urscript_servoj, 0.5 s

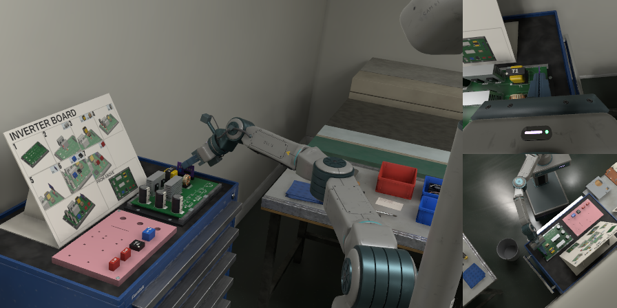R joints 50 87 88 47 116 -47 -32, 838 -265 50, 71 25 -66, 34 -94 0, 1. Torso joints 600. Camera -254 813 723, 60 -71 -38, -73 -67 9
servoj([0.8698, 1.5227, 1.5432, 0.8206, 2.0227, -0.8182, -0.5504])
rq_move(253)
set_torso([0.600])

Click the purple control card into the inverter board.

servoj([0.8675, 1.5179, 1.5469, 0.8127, 2.0274, -0.8293, -0.5534])
rq_move(223)
